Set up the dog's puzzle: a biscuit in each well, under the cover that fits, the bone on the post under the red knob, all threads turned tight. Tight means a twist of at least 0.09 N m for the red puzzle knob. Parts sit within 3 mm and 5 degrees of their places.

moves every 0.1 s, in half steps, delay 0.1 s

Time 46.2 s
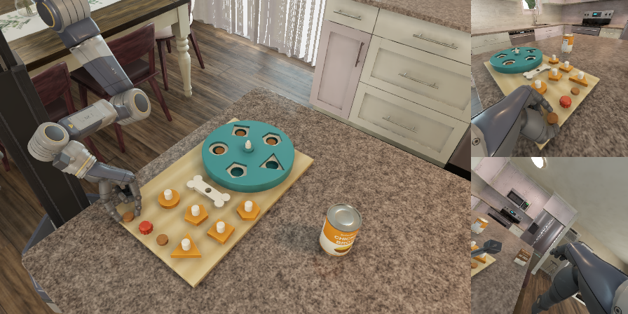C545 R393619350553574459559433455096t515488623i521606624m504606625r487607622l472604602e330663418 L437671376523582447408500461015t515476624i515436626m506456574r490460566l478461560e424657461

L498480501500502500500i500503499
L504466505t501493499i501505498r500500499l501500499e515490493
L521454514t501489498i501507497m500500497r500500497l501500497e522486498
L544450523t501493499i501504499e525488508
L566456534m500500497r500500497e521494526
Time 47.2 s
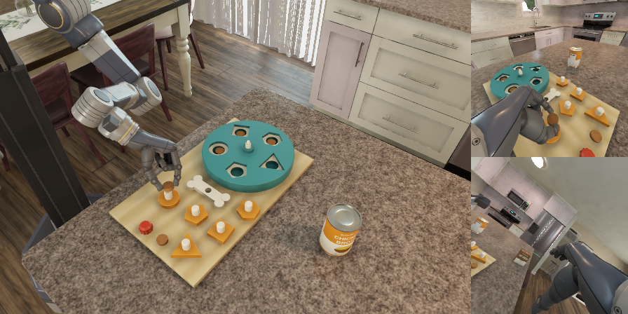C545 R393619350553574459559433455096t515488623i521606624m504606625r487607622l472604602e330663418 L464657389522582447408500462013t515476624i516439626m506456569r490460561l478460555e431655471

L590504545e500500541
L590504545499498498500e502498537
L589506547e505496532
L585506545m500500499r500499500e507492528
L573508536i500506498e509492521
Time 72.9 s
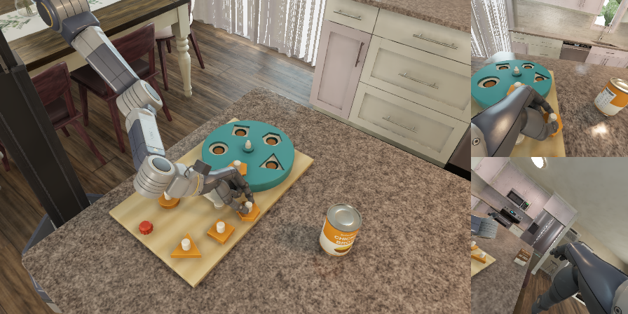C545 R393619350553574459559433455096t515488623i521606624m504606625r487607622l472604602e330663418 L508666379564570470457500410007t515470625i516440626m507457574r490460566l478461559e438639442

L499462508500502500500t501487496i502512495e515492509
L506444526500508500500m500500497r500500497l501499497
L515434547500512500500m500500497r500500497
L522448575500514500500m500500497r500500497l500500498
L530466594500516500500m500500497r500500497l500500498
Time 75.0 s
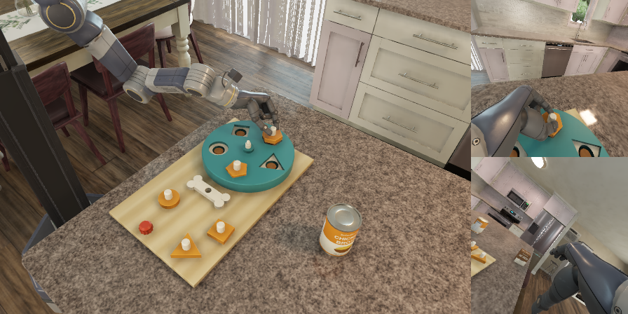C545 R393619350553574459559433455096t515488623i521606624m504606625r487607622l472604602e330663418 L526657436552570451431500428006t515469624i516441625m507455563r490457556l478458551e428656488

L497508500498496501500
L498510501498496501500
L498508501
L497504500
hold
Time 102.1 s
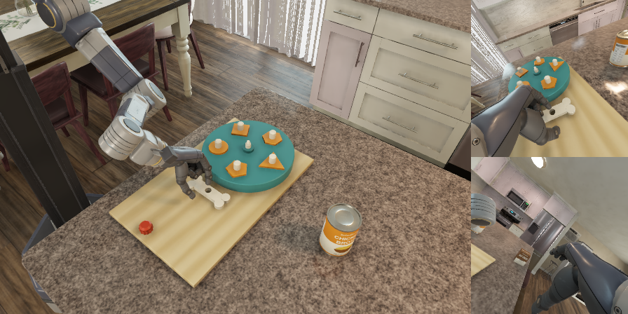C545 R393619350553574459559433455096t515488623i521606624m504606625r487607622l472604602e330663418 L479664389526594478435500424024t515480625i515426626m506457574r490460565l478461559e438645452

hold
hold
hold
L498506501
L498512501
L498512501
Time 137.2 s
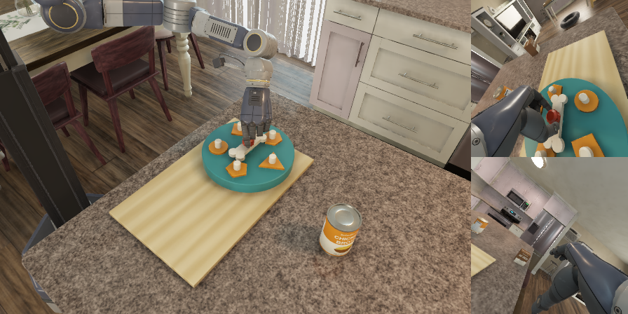C545 R393619350553574459559433455096t515488623i521606624m504606625r487607622l472604602e331663418 L510656425500600500521500598014t517473624i515432625m507455562r490457555l478458551e462607501

L498498501502586499500
L497496500500570500500
L497496500500550500500t498488497
L496496501502526499500
hold
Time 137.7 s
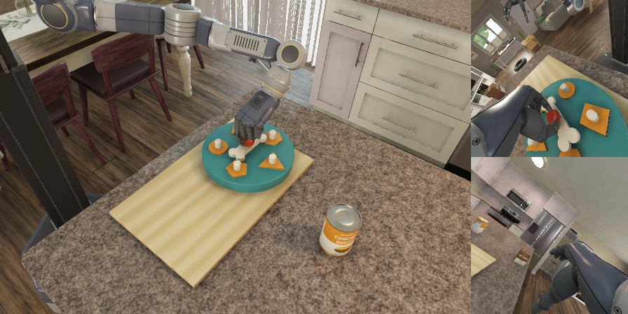C545 R393619350553574459559433455096t515488623i521606624m504606625r487607622l472604602e330663418 L510656425499600499580501560014t517473624i515432625m507455562r490457555l478458551e466600472

hold
hold
hold
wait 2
L496494501
hold
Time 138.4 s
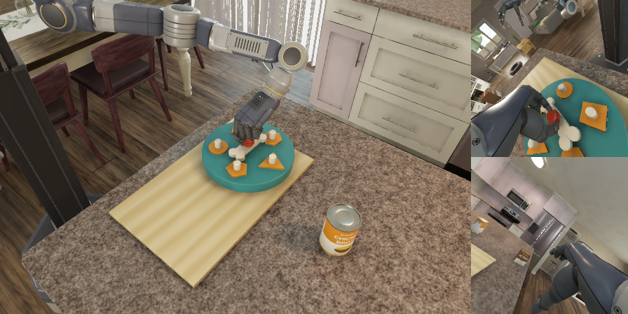C545 R393619350553574459559433455096t515488623i521606624m504606625r487607622l472604602e330663418 L510656425500600500582500557014t516473624i515432625m507455562r490457555l478458551e466600470

hold
Lt499492498i502510498
L496494501500502500500t500498500i501502500
Lt500501500i500499500
L496496501500496500500t500503500i500498500
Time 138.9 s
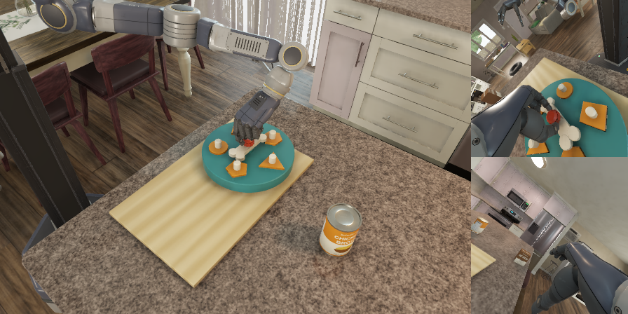C545 R393619350553574459559433455096t515488623i521606624m504606625r487607622l472604602e330663418 L510656425500600500583500556016t516474624i515431626m507455562r490457555l478458551e466600470

L496498501500478500500t500503500i500497500
L494498502500456500500t500505500i500496500m500500501r500501501l500500501e501514584
L495498504500434500500m500501505r500502504l501502504
L494500502500420500500t499503500m500502507l500501503
L496498501499408498500m500502507r500502506l500501504e473522614
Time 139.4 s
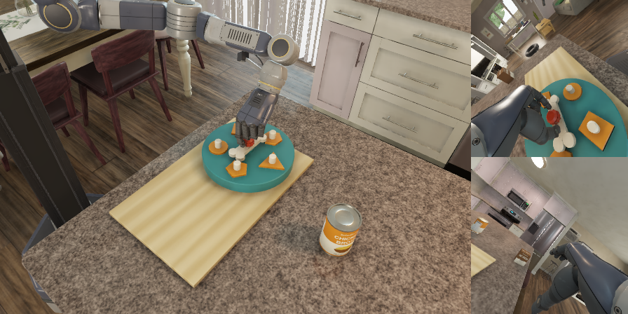C545 R393619350553574459559433455096t515488623i521606624m504606625r487607622l472604602e330663418 L510656425500600501554499584023t516479624i515426626m507456565r490458558l478459553e466603486

L496498498499400498500m500500506r500501504
L494498499497402500500m500500505l501502504
L496498498497412500500r500500502l501502503e475488561
L497498500498418501500r500500502l501501503
L497498500500422500500r500500502
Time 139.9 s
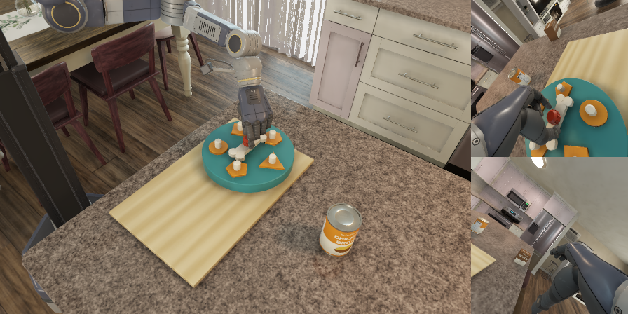C545 R393618350553574459559433455096t515488623i521606624m504606625r487607622l472604602e330663418 L510656425500600500470500595023t515480624i515426626m507457574r490460563l479461558e458605511

L497498500500426500500r500500502
L497498500498428501500l500500501e505476496
L497498500500426500500
L497498500500422500500
L497498500500416500500
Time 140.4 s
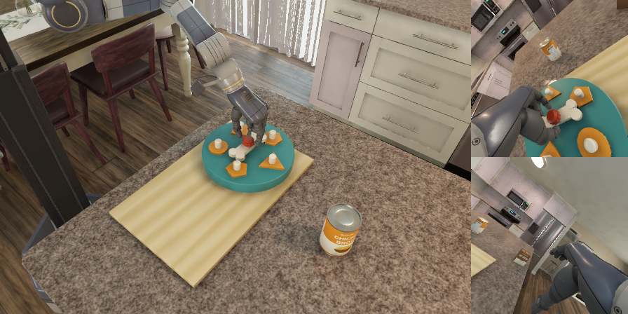C545 R393619350553574459559433455096t515488623i521606624m504606625r487607622l472604602e330663418 L509656425500600500415499552023t515480624i515426626m507457574r490460565l479461560e458596513

L497498500500406500500e530496429
L500498500500396500500
L500498500502394499500e528506403
L497498500502394499500
L496498501500394500500e515512391
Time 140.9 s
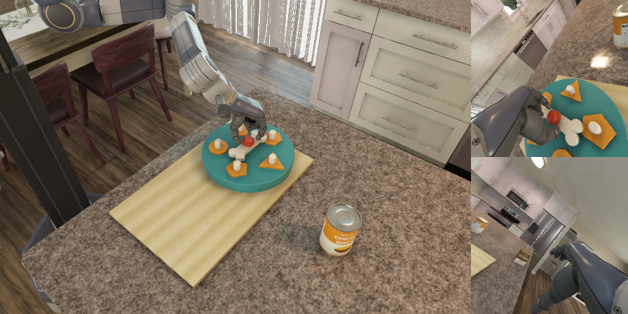C545 R393619350553574459559433455096t515488623i521606624m504606625r487607622l472604602e330663418 L510656425500600499407500463023t515480624i515426626m507457574r490460566l479461560e465597495

L494500502501404502500
L496498501501426502500
L496500501501452502500
L496500501501478502500
L496498501
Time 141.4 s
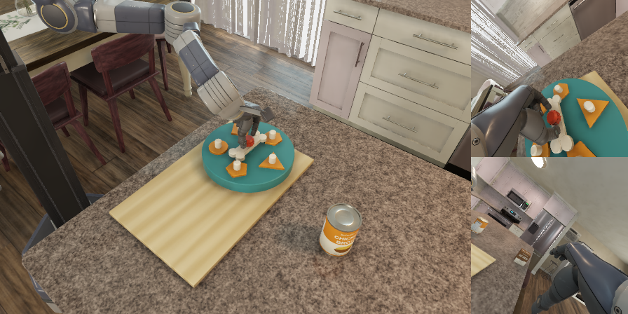C545 R393619350553574459559433455096t515488623i521606624m504606625r487607622l472604602e330663418 L510656425500600500452500412023t515480624i515426626m507457574r490460566l479461560e467600474

hold
hold
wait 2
L500500500
hold
hold
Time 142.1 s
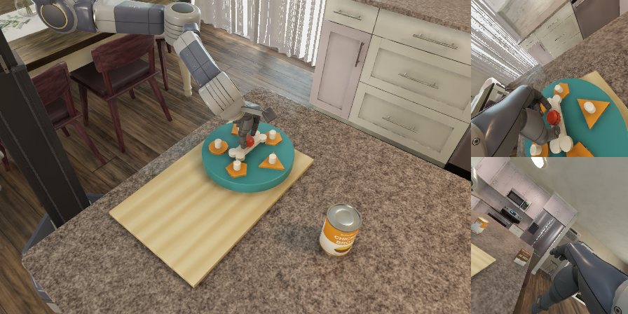C545 R393619350553574459559433455096t515488623i521606624m504606625r487607622l472604602e330663418 L510656425500600500453500412023t515480624i515426626m507457574r490460566l479461560e466600473

hold
Lt500495500i500505500
hold
Lt500495500i500506500
Lt500495500i500506500
Lt500501500i500506500
L497498500499504498500t500499500i500502500
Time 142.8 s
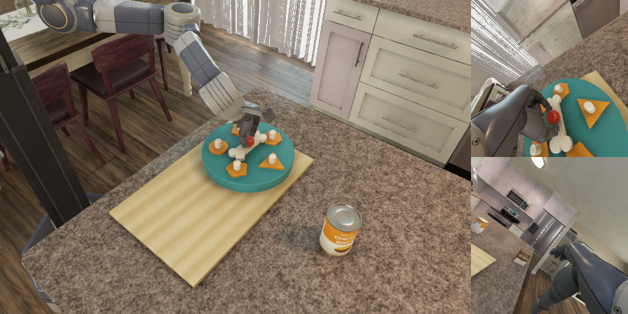C545 R393619350553574459559433455096t515488623i521606624m504606625r487607622l472604602e330663418 L510656425500600500453500412016t515475625i515432626m507457574r490460566l479461560e466601472

L497498500499522498500t500494498i501506498l500500499
L496498501500546500500t501488497i502511496m500500497r500500497l501500498e503488539
L498498501500574500500t501485496i502515495l501500497
L498498501500594500500i502514496m500500497e495486586
L498496501500602500500m500500497r500500497l501500497
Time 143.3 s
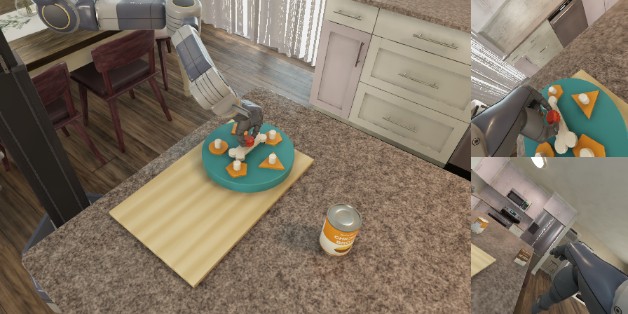C545 R393619350553574459559433455096t515488623i521606624m504606625r487607622l472604602e330663418 L510656425500600500425500433014t515474624i515434625m507457572r490460563l479461558e467599482

L497498503500604500500m500500497e481486598
L496498501499604498500m500500497r500500497l501499498
L496496501497602500500m500500497r499500497l500500498e469496586
L497496500498592501500e475484564
Re506500498 L498498501500580500500m500500497r500499497l500500498
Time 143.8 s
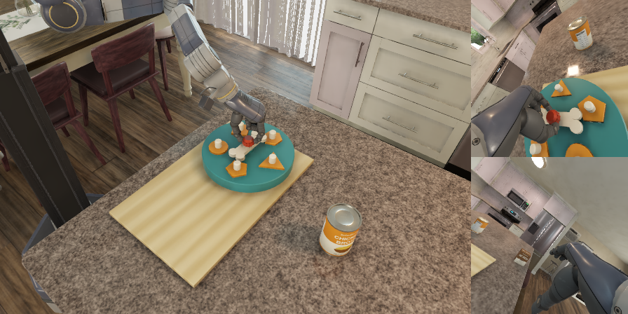C545 R393619350553574459559433455096t515488623i521606624m504606625r487607622l472604602e330663418 L510656425500600500403500526013t516473624i515433625m507457567r490460560l480461554e461596507

L497498503500574500500
L498496501497570500500
L498496501497568500500m500499498r499499499l500499499
L498496501498570501500
L498496501500576500500
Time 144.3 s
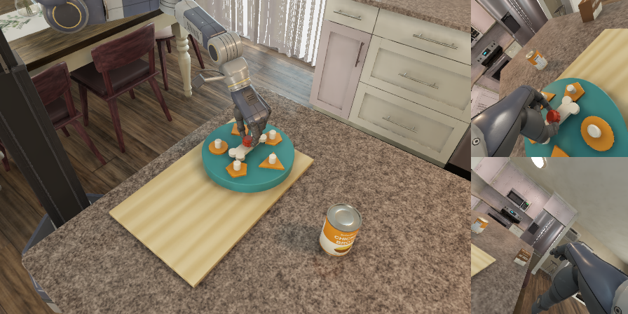C545 R393619350553574459559433455096t515488623i521606624m504606625r487607622l472604602e330663418 L510656425501600500444500583013t516473624i515433625m507456564r490459557l479460552e457598515

L498496501500580500500i502515496m500499499r500499499l500499499
L498496501500586500500
L498498501500596500500
L498498501501600502500e536484392
L498496501501594502500
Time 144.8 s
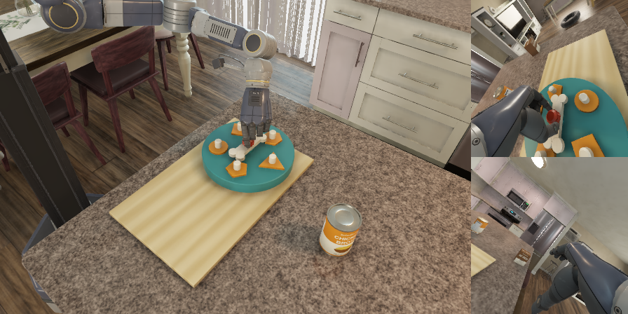C545 R393619350553574459559433455096t515488623i521606624m504606625r487607622l472604602e330663418 L510657425501600500521500598014t516473624i515433625m507455562r490458556l478459551e462607501

L498496501500584500500
L498496501502570499500
L497496503502552499500
L497496503503526500500
L497496503503508500500
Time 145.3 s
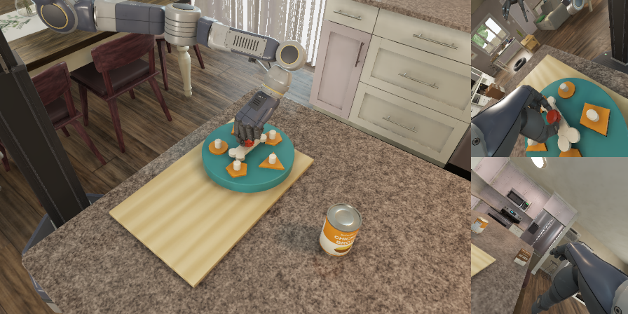C545 R393619350553574459559433455096t515488623i521606624m504606625r487607622l472604602e330663418 L510657425500600499580501559014t517473624i515433625m507455562r490458556l478459551e466601472

Lt499488497i502515496r500499500l500499500
hold
Lt499492498i501510497
Lt500498500i500502500r500501500l500501500
Lt500501500i500499500
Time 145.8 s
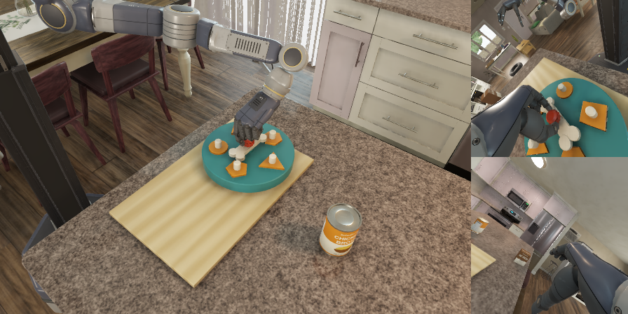C545 R393619350553574459559433455096t515488623i521606624m504606625r487607622l472604602e330663418 L510657425500600499583501556014t516473624i515432625m507455562r490457556l478458551e466600469

Lt500503500i500498500
L496496501502494499500t500504500i500497500
L496498501502474499500t500505500i500496500m500500501r500500501l501500501
L496498501500450500500t500504500m500501505r500501504l501500503e500516590
L497498503500430500500m500502507r500501503l501501503
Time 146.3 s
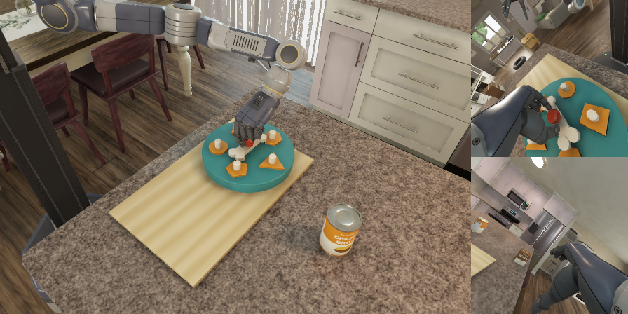C545 R393619350553574459559433455096t515488623i521606624m504606625r487607622l472604602e330663418 L510656425501600501574499567021t516477624i515427626m507455563r490458556l478459551e467601475

L494498502500418500500t499502500m500502507r500501507l501502506
L496496501497406500500m499500506r500501505l500501504e472522612
L497496500497400500500m499500505l500500503
L494498499500404500500r500500502l500500502
L496498498500414500500m500500502r500500502e478482556
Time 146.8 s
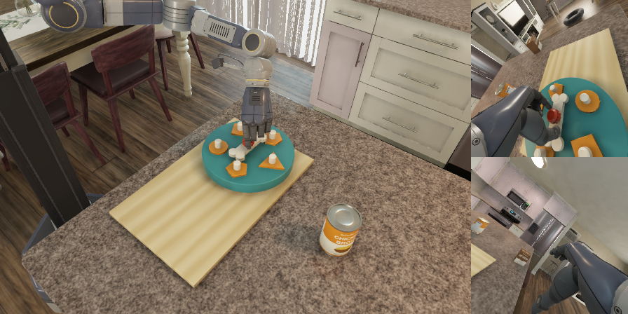C545 R393619350553574459559433455096t515488623i521606624m504606625r487607622l472604602e330663418 L510656425500600501498499600024t515480624i515426626m506457573r490460564l478460557e461606505

L496498498497420500500
L496498498497424500500l500500501
L497498500500428500500
L497498500500430500500
L496498498500426500500
